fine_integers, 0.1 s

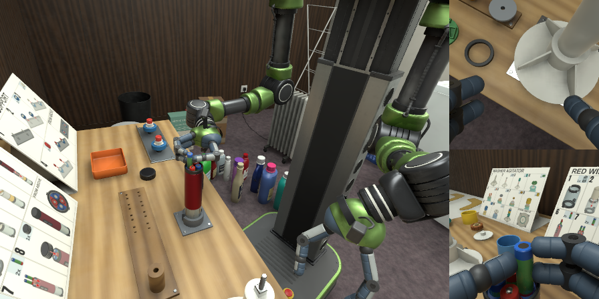R 520 -87 216, 87 50 -6, 50 -87 5, 9, tips 0 -13 128, 12 14 130, -12 12 130. L 511 290 170, 52 8 -85, 16 -99 0, 69, tips 0 44 146, 12 -43 147, -12 -43 147. Base. Camera 826 335 573, -61 -60 -52, -74 67 8
52047,-8724,21624,-20011,-5863,-19006,901,0,-1314,12825,1151,1368,13019,-1152,1226,13021,51058,28971,16961,-29705,-2348,-8477,6948,0,4403,14566,1151,-4255,14673,-1152,-4255,14673,0,0,0

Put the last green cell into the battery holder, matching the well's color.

52040,-8723,21613,-20018,-5868,-19003,607,0,-1265,12778,1151,1376,12971,-1151,1183,12974,51051,28975,16964,-29711,-2349,-8469,6995,0,4431,14566,1152,-4293,14674,-1151,-4293,14674,1,-1,-1
